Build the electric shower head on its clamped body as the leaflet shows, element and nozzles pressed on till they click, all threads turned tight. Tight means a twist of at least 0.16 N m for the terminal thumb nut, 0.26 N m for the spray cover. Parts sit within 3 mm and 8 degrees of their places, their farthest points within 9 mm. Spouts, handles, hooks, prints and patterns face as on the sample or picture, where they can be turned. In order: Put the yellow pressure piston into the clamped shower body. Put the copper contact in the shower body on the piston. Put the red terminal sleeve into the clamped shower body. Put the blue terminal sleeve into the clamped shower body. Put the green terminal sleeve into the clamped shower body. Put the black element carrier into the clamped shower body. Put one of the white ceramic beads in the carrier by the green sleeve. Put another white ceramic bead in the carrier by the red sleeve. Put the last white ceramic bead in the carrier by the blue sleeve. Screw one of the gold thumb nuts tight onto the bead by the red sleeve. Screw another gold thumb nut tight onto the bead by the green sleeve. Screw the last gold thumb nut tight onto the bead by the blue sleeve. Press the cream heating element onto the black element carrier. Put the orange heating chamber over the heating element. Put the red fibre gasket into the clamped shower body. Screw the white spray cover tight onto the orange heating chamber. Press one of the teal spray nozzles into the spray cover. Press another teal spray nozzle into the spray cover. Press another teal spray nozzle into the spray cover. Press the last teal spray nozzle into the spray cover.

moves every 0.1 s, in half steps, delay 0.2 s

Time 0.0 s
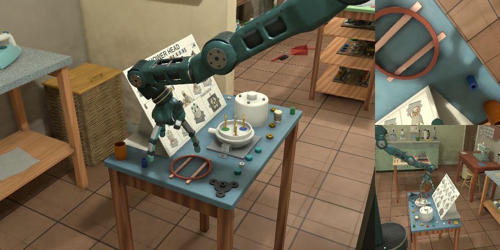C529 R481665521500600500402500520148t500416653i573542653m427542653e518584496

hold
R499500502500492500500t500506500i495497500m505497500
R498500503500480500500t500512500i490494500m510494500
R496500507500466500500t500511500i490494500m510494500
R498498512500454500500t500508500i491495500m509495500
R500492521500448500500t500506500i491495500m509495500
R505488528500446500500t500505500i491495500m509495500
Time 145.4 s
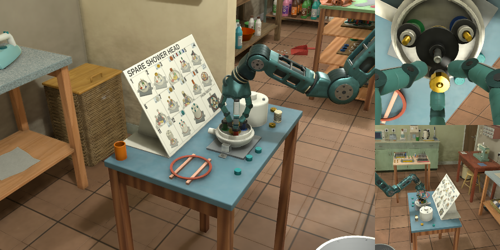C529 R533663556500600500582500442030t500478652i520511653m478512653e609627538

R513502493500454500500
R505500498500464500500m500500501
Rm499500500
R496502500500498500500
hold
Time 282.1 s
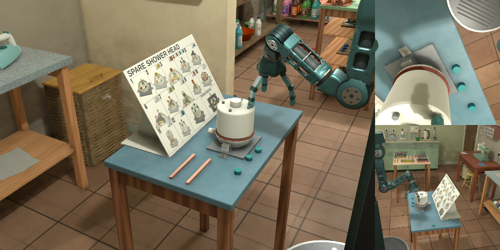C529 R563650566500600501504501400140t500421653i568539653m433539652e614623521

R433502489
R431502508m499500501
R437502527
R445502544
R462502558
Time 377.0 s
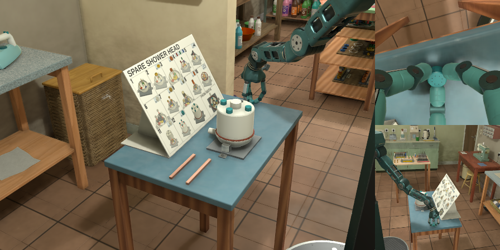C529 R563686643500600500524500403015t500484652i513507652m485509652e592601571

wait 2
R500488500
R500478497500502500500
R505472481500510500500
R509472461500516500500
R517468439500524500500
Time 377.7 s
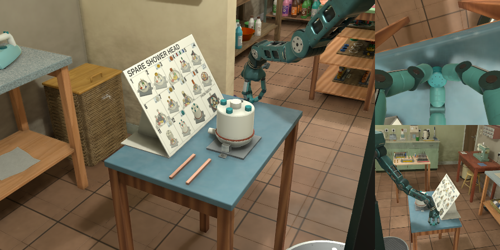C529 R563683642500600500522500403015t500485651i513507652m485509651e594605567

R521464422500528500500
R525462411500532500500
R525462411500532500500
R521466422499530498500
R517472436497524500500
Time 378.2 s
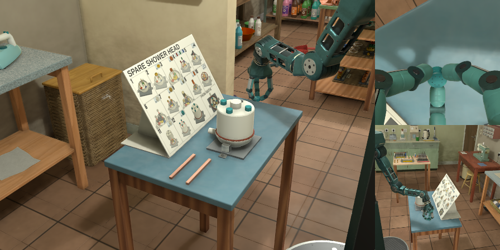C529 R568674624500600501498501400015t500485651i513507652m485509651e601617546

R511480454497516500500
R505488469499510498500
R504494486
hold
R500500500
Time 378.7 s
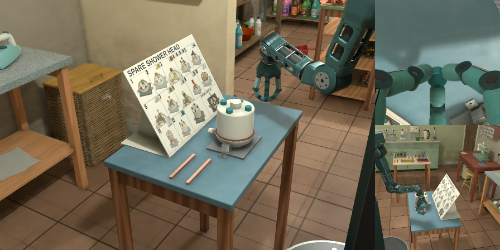C529 R571668610500600501482501402015t500485651i513507652m485509651e604620538

hold
hold
hold
R500496500i470484478
R500482500e500482500
R500466500e500464500
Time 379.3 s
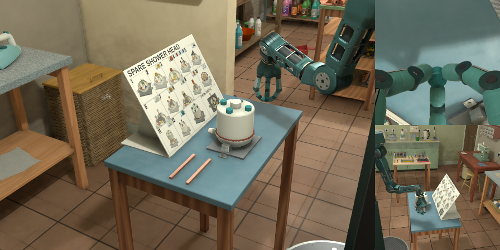C529 R571668610500600500482500402015t500485651i513507652m485509651e604620538

R500460500i470484478m530482477e500456500
R502466499i470484478m530482477e500464500
R502480499i470484478m530482477e500478500
Ri470484478m530482477
R500500500i470484478m530482477
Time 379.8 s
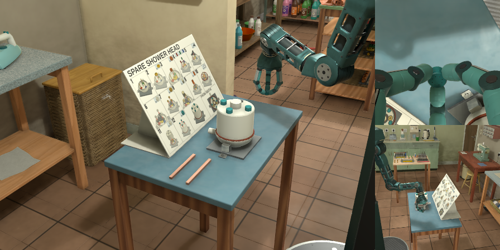C529 R571660610500600500482500402015t500485651i513507652m485509651e604611538

Ri470484478m530482477
Ri470484478m530482477
Ri470485478m530482477
Ri470485478m530482477 B505500500
Ri470485478m530482477 B517500500
Ri470485478m530482477 B532500500
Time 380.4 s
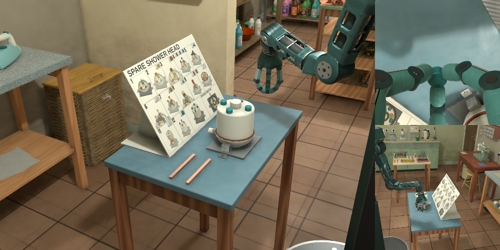C529 R571659610500600500482500402015t500485651i513507652m485509651e603611538

Ri470485478m530482477 B546500500
Ri470485478m530482477 B554500500
Ri470485478m530482477 B557500500
Rt499523486i470485478m530482477 B553500500
Rt499523486i470485478m530482476 B543500500
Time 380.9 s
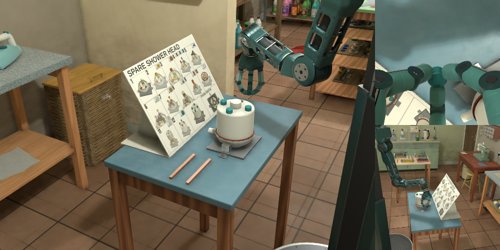C529 R547660606500600500482500402015t500485651i513507652m485509651e580611534

Rt499523486i470485478m530482476 B529500500
Rt499523486i470485478m530482477 B513500500
Rt499523486i470485478m530482477
Rt499523486i470485478m530482477
Rt499523486i470485478m530482477
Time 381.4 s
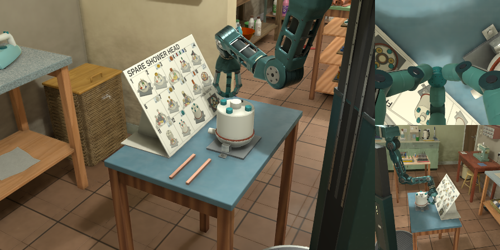C529 R533660604501600500482500402015t500485651i513507652m485509651e567611532

Rt499523486i470485478m530482477
R494500500500502500500t499523486i470485478m530482477
Rt499523486i470485478m530482477
R500500500500500500500t499523486i470485478m530482477
Rt499523486i470485478m530482477
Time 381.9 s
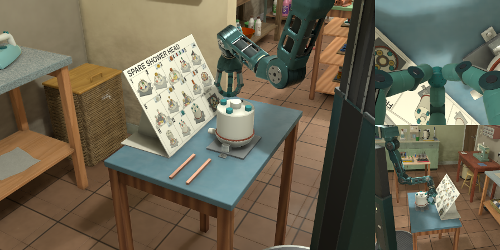C529 R534659604500600500481500402015t500485651i513507652m485509651e567611532

Rt499523486i470485478m530482477
Rt499523486i470485478m530482477
R501496492500504500500t499523486i470485478m530482477
R505488481500508500500t499523486i470485478m530482477
R512478464500512500500t499523486i470485478m530482477
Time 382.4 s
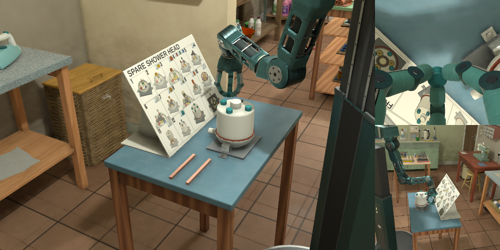C529 R534659604500600500480500402015t500485651i513507652m485509651e567611532

R517470449500518500500t499523486i470486478m530481477
R521462432500526500500t499523486i470486478m530481477
R521456422500530500500t499523486i470486478m530481477
R520456418499530498500t499523486i470486478m530481477
R517460421497530500500t499523486i470486478m530481477
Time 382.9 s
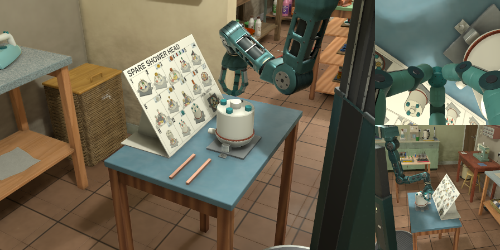C529 R539650589500600501462501408015t500485651i513507652m485509651e572613523

R513470432497526500500t499523486i470486478m530481477
R512484446497520500500t499523486i470486478m530481476
R507500468499512498500t499523486i470486478m530481476
R503512485499506498500t499523486i470486478m530481476
R500512494t499523486i470486478m530481476
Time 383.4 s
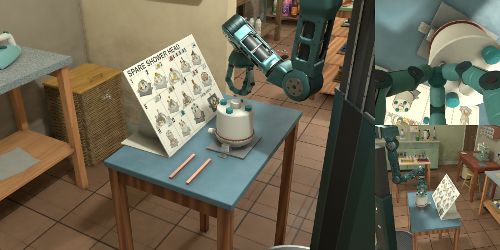C529 R542644573500600501444500417015t500485651i513507652m485509651e576614517

R500506500t499523486i470486478m530481476
Rt499523486i470486478m530481476
Rt499523486i470486478m530481476
Rt499523486i470486478m530481476
R500506500t499523486i470486478m530481476
R498514501t499523486i470486478m530481476
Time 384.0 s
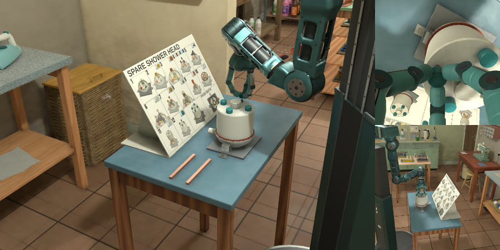C529 R542646572500600500443500418015t500485651i513507652m485509651e577614516

R500518500t499523486i470486478m530481476
R500518500t499523486i470486478m530481476
R500518500t499523486i470486478m530481476
R500522500t499523486i470486478m530482477
R500526500t499523487i470486479m529482478
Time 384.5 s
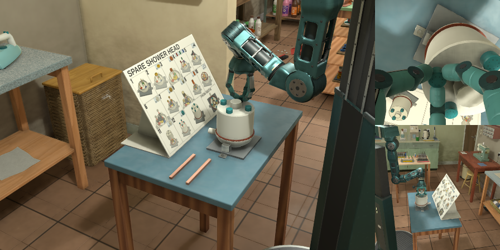C529 R542649572500600500443500418015t500485651i513507652m485509651e577614516

R500532500t500523486i470483477m529483480
R500528500
hold
R502514499
R502506499
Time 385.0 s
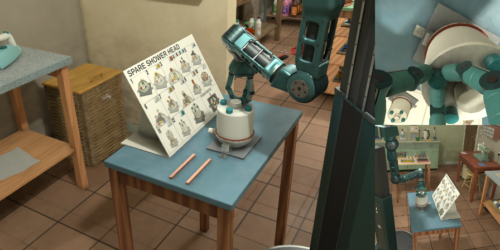C529 R542651572500600501443500418014t500485651i513507651m485509650e578614515

R500500500
R500496500
R500496500500500500500
hold
hold
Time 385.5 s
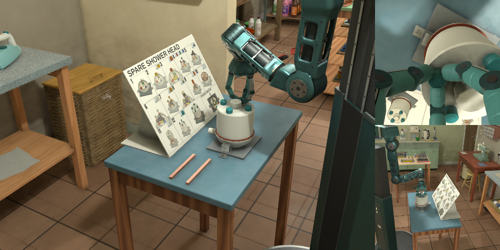C529 R542650572500600500443500418015t500485651i513507651m485509651e578614515

Rt500513493i482490489m518490490
Rt500501499i498499499m502499499
Rt500499500i501500500m499500500
Rt500499500i501500500
Rt500499499i501501499m499501499
Rt500498499i501501499m499501499
Rt500497500i502501500m498501500
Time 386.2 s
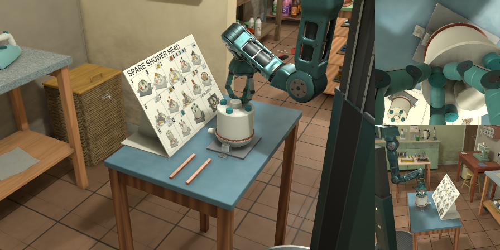C529 R542650572500600500443500418020t500482651i515509652m482510652e578614515

Ri502501500m498501500
R500496500t500498501i503502501
R500486500t500498501i503502501m499500501
R500478500t500497501i503502501
R499474498
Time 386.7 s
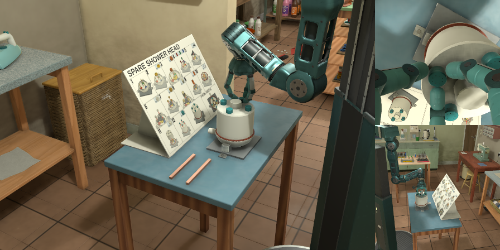C529 R542649572500600500443500418027t500479652i518511652m480512652e577614516

R499480498
R499490498
hold
Rm499500500
hold
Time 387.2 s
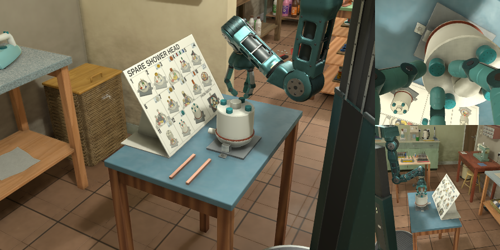C529 R542645572500600500443500418030t500477652i520512652m480512652e576614517

R501496502t500495500i505503500m495503500
R500488500500498500500t500489500i510506500m491505500
R503478495500490500500t500485500i513508500m487507500
R511470485500482500500t500483500i515509500m485509500
R518464477500476500500t500483500i515509500m484509500
R518462472500472500500t500483500i516509500m484509500
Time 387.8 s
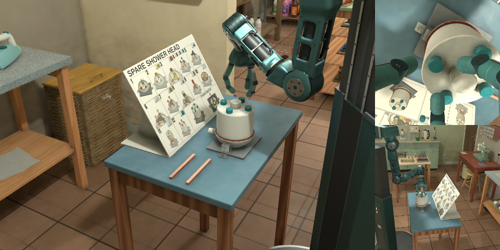C529 R543640571500600500449500414061t500461652i533519653m467519652e577614516

R515466474500476500500t500483500i516509500m484509500
R511476483500482500500t500483500i516509500m484509500
R505486491500490500500t500483500i516509500m484509500
Rt500483500i516509500m484509500
Rt500485500i515509499m485509499
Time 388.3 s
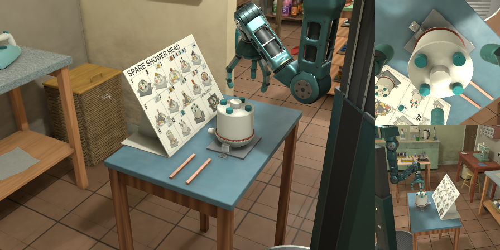C529 R546633566500600501466500406117t500433653i558533653m442534653e580614513

hold
Rt500493500
Rt500497500
hold
hold
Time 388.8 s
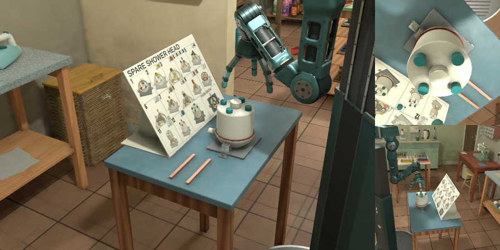C529 R546633566500600500466500406148t500416653i573542652m427542652e580614513

B497500500
B489500500
B476500500
B463500500
B451500500
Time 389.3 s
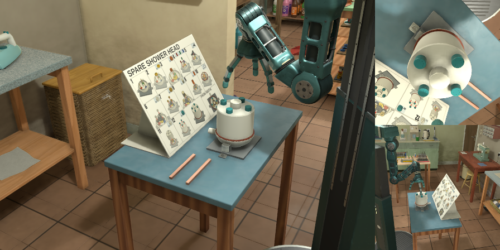C529 R550633566500600500466501406148t500415653i573542652m427542652e585614514

B443500500
B438500500
B436500500
B438500500
B442500500
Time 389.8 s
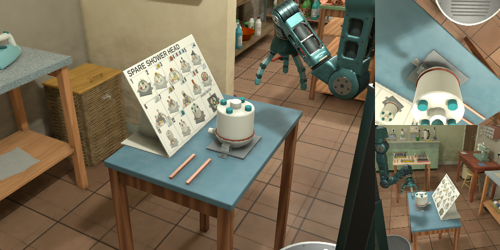C529 R581633571500600500466500406148t500415653i573542652m427542652e614614519

B450500500
B460500500
B472500500
B485500500
hold
